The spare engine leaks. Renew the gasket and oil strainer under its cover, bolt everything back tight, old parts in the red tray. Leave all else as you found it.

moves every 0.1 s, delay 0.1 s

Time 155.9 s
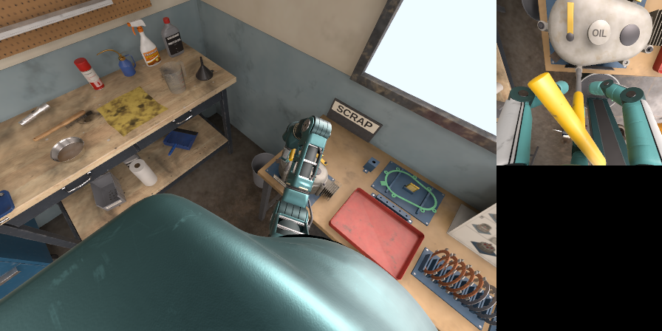C559 R543671363501600501529500404036t500473652i522513652m478513652e526635287

R495480502
R496471502
R498468501
R500467500
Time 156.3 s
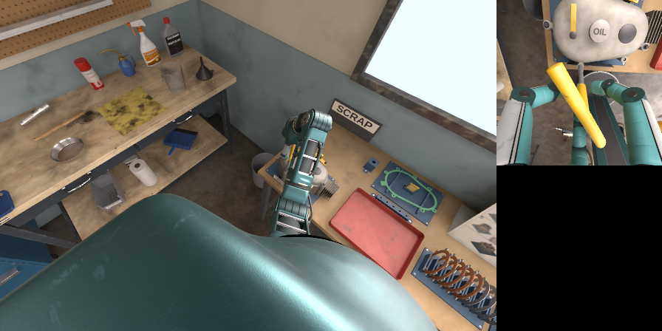C559 R542663363501600500529500404037t500473652i523513652m477513652e526633290

R499470500t500503500i499499501m502499500
R493478501500503500500t500505500i497498501m504498500
R486487502499505500500t500505500
R481497502499504500500t500505500i495497500m504498500
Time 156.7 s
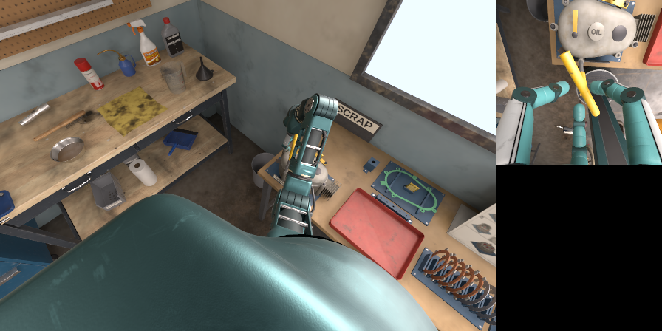C559 R541651363501600500528500404034t500475653i522513653m478513652e526630294

R480505502500502500500t500505500i495497500m504498500
R484512500t500505500i495497500m504498500
R491513496t500505500i495497500m504498500
R497510492t500505500i495497500m504498500
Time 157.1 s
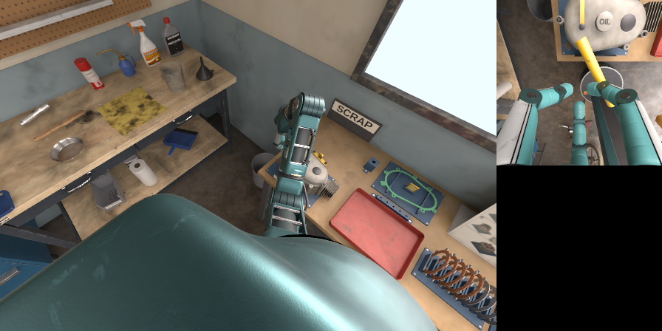C559 R533653364501600500524500403022t500482653i517510653m483510652e523631294

R500505489t500505500i495497500m504498500
R504502485t500505500i495497499m504498500
R509500481t500505500i495497499m504498500
R517500479t500505500i495497500m504498500
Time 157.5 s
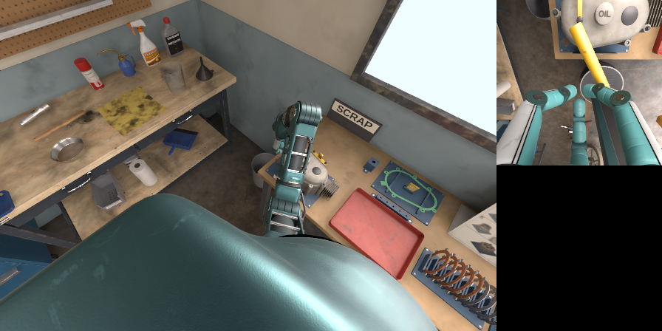C559 R533655360501600500524500403011t500488653i512507653m487508652e522634290

R526500480t500505500i496498500m504498500
R536500490t500505500i496498500m504497500
R541500503i496498500m504497500
R537500521m505497500
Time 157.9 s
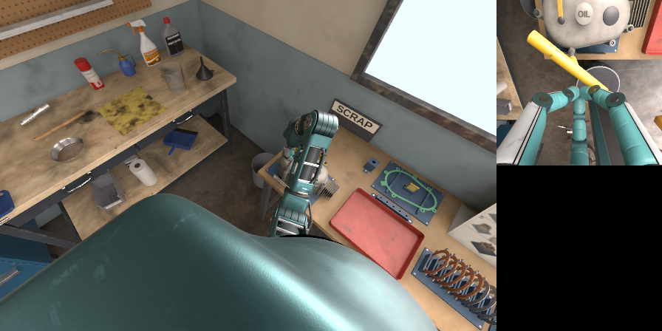C559 R543655352501600500524500403001t500492653i507504653m491505653e526636286

R526500534t500504498i496498498m503498498
R508500542t500507497i493496496m506497497
R490499541t500506497
R471499532t500506497
